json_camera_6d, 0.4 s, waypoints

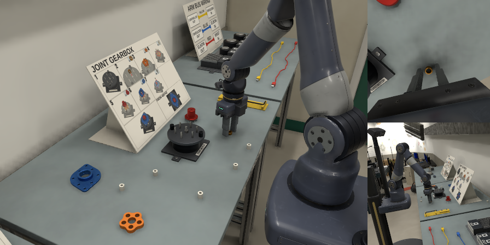R 158 27 1075, -1 86 51, 72 -35 60, 33. Base. Camera 584, 0 -86 -51
{"arm": {"position": [0.158, 0.027, 1.075], "rotation": [-0.696, -0.373, 0.613, 0.718, -0.353, 0.601], "gripper": 0.033}, "base": [0.000, 0.000, 0.000]}

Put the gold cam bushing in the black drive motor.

{"arm": {"position": [0.158, 0.027, 1.075], "rotation": [-0.696, -0.373, 0.613, 0.718, -0.353, 0.601], "gripper": 0.011}, "base": [0.000, 0.000, 0.000]}
